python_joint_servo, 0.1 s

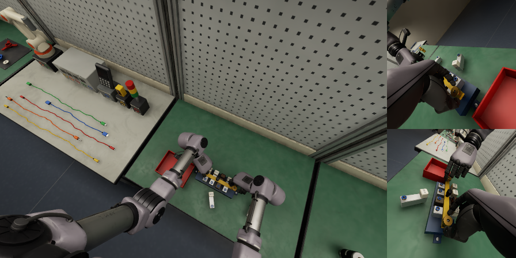R joints 8 -8 76 28 -78 -71, 417 -101 910, -13 2 -99, 34 94 -3, 16, tips 15 25 124, 22 68 125, 5 43 74, -11 40 66, -27 38 59. L joints 16 -10 64 28 -91 -114, 415 86 909, 6 -6 -100, 40 92 -3, 17, tips 15 -24 124, 22 -69 126, 5 -44 74, -11 -40 66, -27 -38 60. Torso joints 714. Base. Camera 215 29 1806, 39 21 -90, 47 -88 0
right.servo_j([0.143, -0.147, 1.320, 0.481, -1.362, -1.238])
right.gripper.move(0.016)
right.move_thumb(0.015, 0.025, 0.124)
right.move_index(0.022, 0.068, 0.125)
right.move_middle(0.005, 0.043, 0.074)
right.move_ring(-0.011, 0.040, 0.066)
right.move_little(-0.027, 0.038, 0.059)
left.servo_j([0.279, -0.171, 1.125, 0.488, -1.595, -1.982])
left.gripper.move(0.017)
left.move_thumb(0.015, -0.024, 0.124)
left.move_index(0.022, -0.069, 0.126)
left.move_middle(0.005, -0.044, 0.074)
left.move_ring(-0.011, -0.040, 0.066)
left.move_little(-0.027, -0.038, 0.060)
torso.move(0.714)
base.move(0.000, 0.000, 0.000)

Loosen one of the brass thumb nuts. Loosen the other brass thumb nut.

right.servo_j([0.051, -0.146, 1.410, 0.449, -1.188, -0.780])
right.gripper.move(0.011)
right.move_thumb(0.015, 0.029, 0.124)
right.move_index(0.021, 0.064, 0.125)
right.move_ring(-0.011, 0.040, 0.065)
left.servo_j([0.404, -0.178, 0.911, 0.438, -1.718, -2.450])
left.gripper.move(0.011)
left.move_thumb(0.015, -0.028, 0.124)
left.move_index(0.021, -0.064, 0.126)
left.move_ring(-0.011, -0.040, 0.065)
